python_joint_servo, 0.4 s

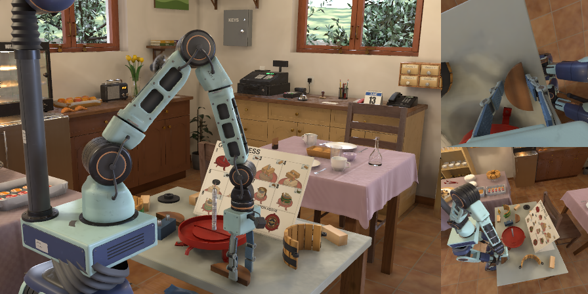R joints 28 36 -14 130 29 16 29, 303 -230 28, 0 0 -100, -100 9 0, 58. Torso joints 328. Base. Camera -727 -914 674, 78 58 -23, 60 -80 1
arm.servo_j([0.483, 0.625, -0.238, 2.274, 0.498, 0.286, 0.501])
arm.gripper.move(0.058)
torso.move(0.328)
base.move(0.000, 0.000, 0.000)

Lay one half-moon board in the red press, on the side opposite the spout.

arm.servo_j([0.470, 0.608, -0.253, 2.278, 0.490, 0.301, 0.509])
arm.gripper.move(0.045)
